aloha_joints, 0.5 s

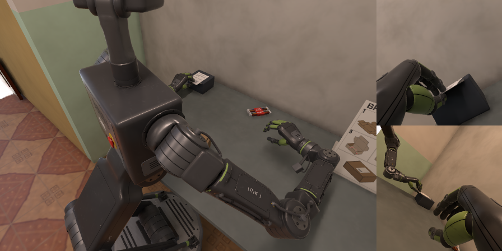R joints 41 45 -43 71 143 -75 -92, 486 -174 121, 2 74 -67, 4 67 74, 22, tips 15 28 125, 21 65 126, 4 65 125, -12 66 122, -27 68 109. L joints 39 68 -91 108 -58 -76 131, 494 368 73, 84 19 -51, -49 -13 -86, 1, tips 16 -44 123, 21 -60 126, 4 -61 125, -13 -58 122, -28 -56 109. Torso joints 396. Base. Camera -130 -484 759, 41 59 -70, 82 -58 0
[0.689, 1.183, -1.585, 1.887, -1.016, -1.331, 2.286, 0.01, 0.016, -0.044, 0.123, 0.021, -0.060, 0.126, 0.004, -0.061, 0.125, -0.013, -0.058, 0.122, -0.028, -0.056, 0.109, 0.713, 0.793, -0.753, 1.232, 2.497, -1.306, -1.606, 0.23, 0.015, 0.028, 0.125, 0.021, 0.065, 0.126, 0.004, 0.065, 0.125, -0.012, 0.066, 0.122, -0.027, 0.068, 0.109, 0.396, 0.000, 0.000, 0.000]

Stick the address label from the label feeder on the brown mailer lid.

[0.692, 1.207, -1.579, 1.929, -1.005, -1.331, 2.266, 0.00, 0.017, -0.052, 0.120, 0.021, -0.052, 0.123, 0.004, -0.058, 0.124, -0.013, -0.057, 0.121, -0.028, -0.056, 0.109, 0.711, 0.795, -0.752, 1.236, 2.498, -1.305, -1.606, 0.23, 0.015, 0.027, 0.125, 0.021, 0.065, 0.126, 0.004, 0.065, 0.125, -0.012, 0.066, 0.122, -0.027, 0.069, 0.109, 0.396, 0.000, 0.000, 0.000]
